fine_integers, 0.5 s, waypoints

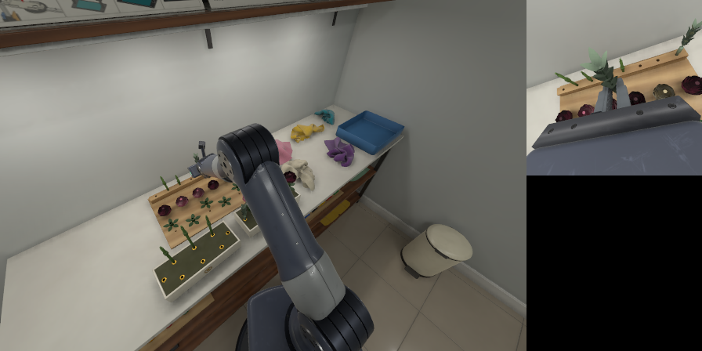R 669 357 173, 66 38 -64, 50 -86 1, 11. Base. Camera 21 146 774, 69 -8 -72, -11 -99 0
66858,35701,17330,-25743,-7013,-12026,1067,0,0,0

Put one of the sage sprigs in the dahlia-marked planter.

49724,42976,23000,-24099,-9909,-11015,0,10,-11,0
